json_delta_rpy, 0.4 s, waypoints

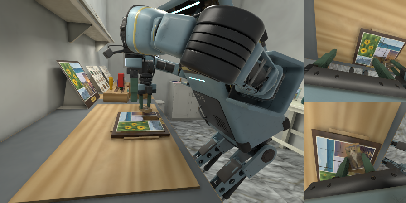R 417 -75 77, 0 1 -100, -91 -42 0, 38. L 481 160 191, 0 1 -100, 0 -100 -1, 110. Base. Camera 488 651 291, -15 -96 -25, -99 14 4

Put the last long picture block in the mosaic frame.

{"right": {"position": {"x": -18.7, "y": 48.2, "z": -3.9}, "rotation": {"roll": -0.1, "pitch": 0.0, "yaw": 44.6}, "grip": 0.28}, "left": {"position": {"x": 0.0, "y": 0.0, "z": -0.1}}, "base": {"forward": 0.0, "left": -0.1, "turn_left": 0.0}}
